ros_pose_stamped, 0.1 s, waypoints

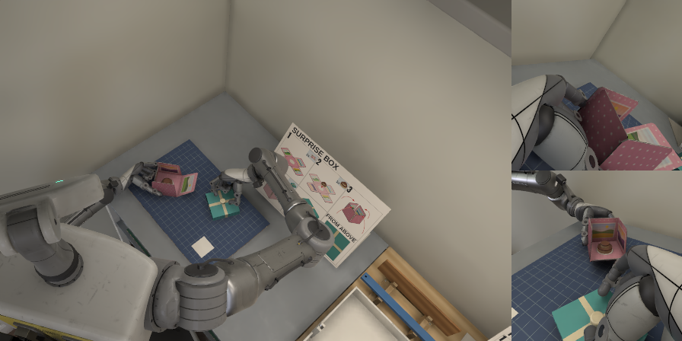R 541 -173 63, -51 16 -85, 29 96 0, 26, tips 15 21 122, 17 80 123, 7 47 80, -11 43 72. L 566 58 35, 15 -91 -38, -99 -16 1, 60, tips 10 1 135, 20 -103 136, 7 -48 68, -11 -47 60. Base. Camera -110 -305 1393, 51 3 -86, 23 -97 10
right_pose: {position: {x: 0.5414, y: -0.1733, z: 0.0628}, orientation: {x: -0.143, y: -0.950, z: -0.041, w: 0.275}}
right_gripper: {position: 0.0260}
right_thumb: {thumb_x: 0.0149, thumb_y: 0.0210, thumb_z: 0.1218}
right_index: {index_x: 0.0167, index_y: 0.0797, index_z: 0.1231}
right_middle: {middle_x: 0.0066, middle_y: 0.0469, middle_z: 0.0803}
right_ring: {ring_x: -0.0110, ring_y: 0.0434, ring_z: 0.0716}
left_pose: {position: {x: 0.5663, y: 0.0580, z: 0.0354}, orientation: {x: 0.634, y: -0.535, z: 0.424, w: 0.363}}
left_gripper: {position: 0.0601}
left_thumb: {thumb_x: 0.0101, thumb_y: 0.0007, thumb_z: 0.1352}
left_index: {index_x: 0.0197, index_y: -0.1029, index_z: 0.1362}
left_middle: {middle_x: 0.0066, middle_y: -0.0484, middle_z: 0.0682}
left_ring: {ring_x: -0.0107, ring_y: -0.0469, ring_z: 0.0604}
base: {forward: 0.0000, left: 0.0000, turn_left: 0.000}

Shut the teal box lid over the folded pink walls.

right_pose: {position: {x: 0.5419, y: -0.1730, z: 0.0558}, orientation: {x: -0.139, y: -0.951, z: -0.047, w: 0.273}}
right_gripper: {position: 0.0213}
right_thumb: {thumb_x: 0.0159, thumb_y: 0.0260, thumb_z: 0.1218}
right_index: {index_x: 0.0177, index_y: 0.0747, index_z: 0.1230}
right_middle: {middle_x: 0.0066, middle_y: 0.0469, middle_z: 0.0811}
right_ring: {ring_x: -0.0110, ring_y: 0.0433, ring_z: 0.0720}
left_pose: {position: {x: 0.5660, y: 0.0581, z: 0.0342}, orientation: {x: 0.633, y: -0.537, z: 0.425, w: 0.360}}
left_gripper: {position: 0.0460}
left_thumb: {thumb_x: 0.0011, thumb_y: -0.0157, thumb_z: 0.1363}
left_index: {index_x: 0.0186, index_y: -0.0889, index_z: 0.1380}
left_middle: {middle_x: 0.0066, middle_y: -0.0482, middle_z: 0.0690}
left_ring: {ring_x: -0.0107, ring_y: -0.0460, ring_z: 0.0603}
